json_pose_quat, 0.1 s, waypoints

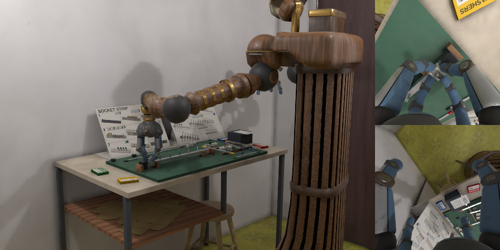R 450 -677 318, 0 0 -100, 0 100 0, 195, tips 0 -110 179, 109 0 179, 0 109 179, -109 0 179. L 596 384 74, 0 0 -100, 27 96 0, 23, tips 0 21 178, 23 1 178, 0 -21 178, -23 1 179. Base. Camera -612 1918 573, 53 -83 -17, -84 -54 0
{"right": {"position": [0.450, -0.677, 0.318], "rotation": [0.001, 0.000, -1.000, -0.001], "gripper": 0.195, "thumb": [0.000, -0.110, 0.179], "index": [0.109, 0.000, 0.179], "middle": [0.000, 0.109, 0.179], "ring": [-0.109, 0.000, 0.179]}, "left": {"position": [0.596, 0.384, 0.074], "rotation": [0.000, 0.134, 0.991, 0.001], "gripper": 0.023, "thumb": [0.000, 0.021, 0.178], "index": [0.023, 0.001, 0.178], "middle": [0.000, -0.021, 0.178], "ring": [-0.023, 0.001, 0.179]}, "base": [0.000, 0.000, 0.000]}

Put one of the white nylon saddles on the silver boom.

{"right": {"rotation": [0.000, 0.000, -1.000, -0.001]}, "left": {"position": [0.597, 0.384, 0.073], "gripper": 0.008, "thumb": [0.000, 0.020, 0.177], "index": [0.018, 0.002, 0.176], "middle": [0.000, -0.018, 0.177], "ring": [-0.019, 0.001, 0.177]}, "base": [0.000, -0.001, 0.000]}
